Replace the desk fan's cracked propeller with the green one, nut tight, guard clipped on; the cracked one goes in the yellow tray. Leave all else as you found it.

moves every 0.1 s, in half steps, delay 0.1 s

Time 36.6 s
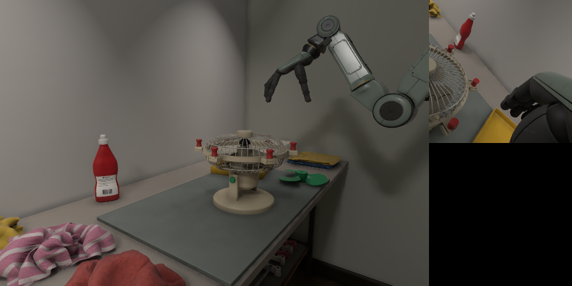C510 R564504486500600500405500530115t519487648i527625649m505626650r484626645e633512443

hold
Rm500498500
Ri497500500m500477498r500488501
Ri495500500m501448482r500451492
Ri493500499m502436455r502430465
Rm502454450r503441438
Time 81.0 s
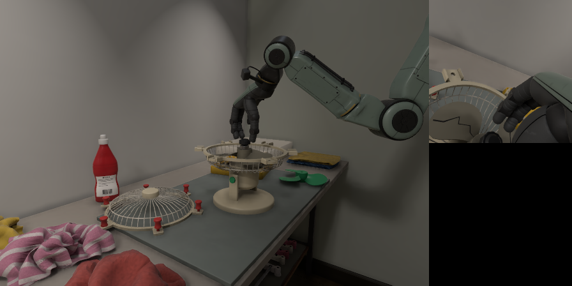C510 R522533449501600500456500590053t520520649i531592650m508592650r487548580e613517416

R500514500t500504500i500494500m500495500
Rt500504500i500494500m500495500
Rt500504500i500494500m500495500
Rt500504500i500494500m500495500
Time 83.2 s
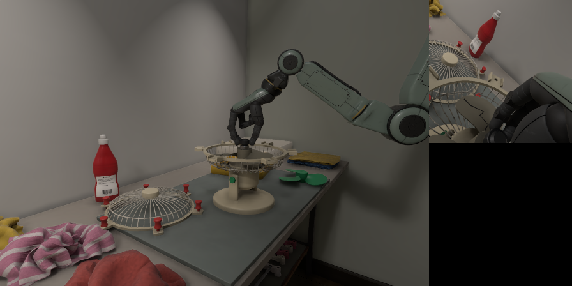C510 R522536449500600501408499539024t520535648i532579650m508577650r487550569e624520420

hold
hold
R500502498t501522493i498489496m500489495r500501500
R500500498t500507498i499496499m500496499r500500501
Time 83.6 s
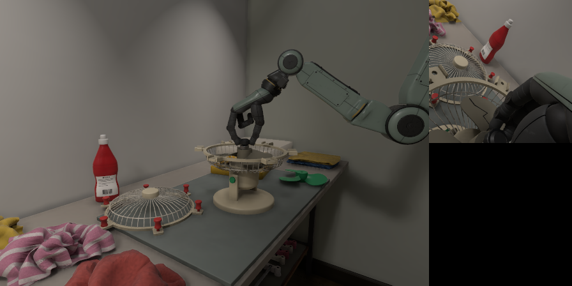C510 R522536449499600501406499533024t519535648i532578650m508577650r487551568e624520421

Rt500499500i500501500m500499500
Rm500501500r500499500
Ri500501500
R498500500t501500500i500501500m500501500
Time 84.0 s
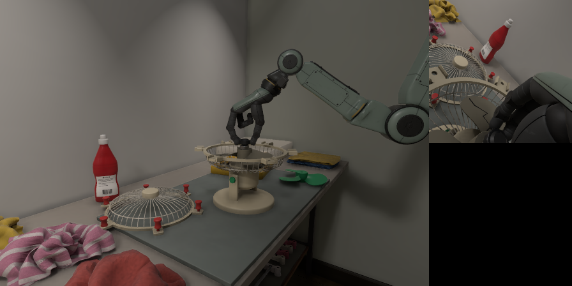C510 R522536449500600501406499533028t519532648i532580650m508579650r487551568e624520421

R490500504t500497500i500503500m500503500
R483498509t500493500i499507500m500508500r500499503
R484500525t500491500i499508500m500510500r500499506
R486500539t500494500i499505500m500507500r500499509
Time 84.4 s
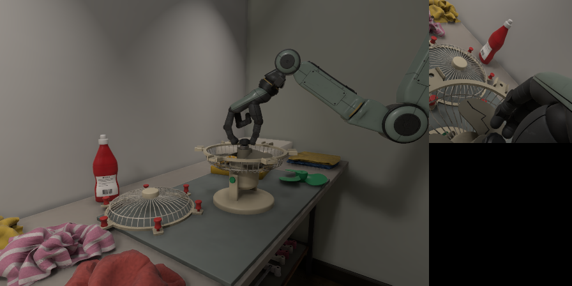C510 R520536450500600500406500533041t520524649i531585650m508584650r487550570e622520422

R478498540r500499507
R466500530r500499505
R455500511t501504499r500500503
R454500491t502505499r500500502
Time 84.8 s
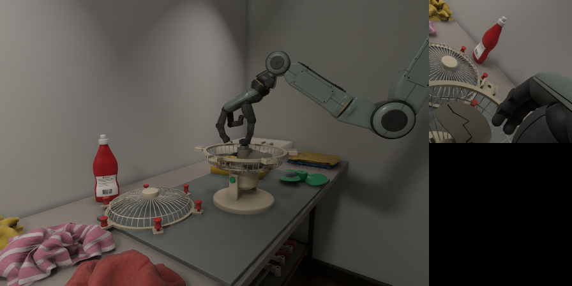C510 R514536458500600500406500533052t518518649i531589650m508589650r487548578e617518425

R463498469t503505500
R478500451t504503500
R504502447t505500501
R527502451
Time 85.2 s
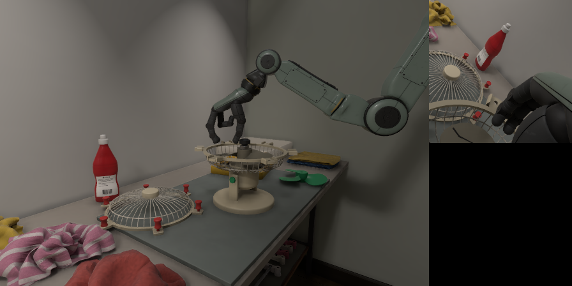C510 R507535451500600501405500533043t519527648i531589650m508589650r487548580e611515424

R542502471t502496501
R548500496
R543500517t499498500
R533500531t497498500
